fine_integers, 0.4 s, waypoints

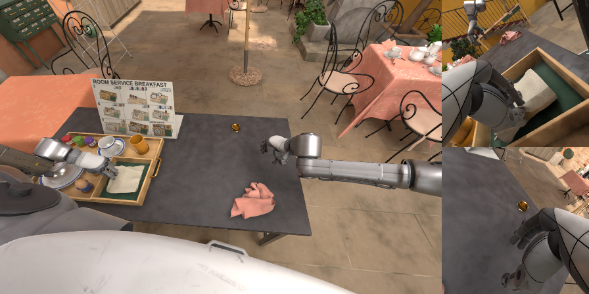R 578 -90 927, 0 -1 -100, 75 66 -1, 51, tips 13 17 134, 26 84 135, 7 85 135, -11 44 71. L 332 584 873, 4 -21 -98, -17 96 -21, 0, tips 18 -44 132, 26 -59 135, 7 -57 134, -11 -46 60. Base. Head 14 54. Camera 126 21 1577, 56 14 -81, 25 -97 0
57780,-9047,92720,-12892,-28627,111,5137,1308,1700,13391,2552,8443,13546,679,8471,13538,-1090,4366,7112,33235,58429,87254,-2676,30887,-3260,0,1764,-4416,13250,2619,-5871,13496,694,-5705,13384,-1077,-4628,6025,0,0,0,2506,9489

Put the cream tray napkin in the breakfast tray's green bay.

57795,-9154,92658,-13099,-28484,115,5099,1321,1679,13392,2551,8491,13548,676,8504,13536,-1088,4365,7045,33244,58387,87200,-2693,30832,-3871,0,1864,-6217,12550,2281,-4733,13038,594,-4905,12984,-1079,-4630,6018,-1,-62,-5,2364,9440
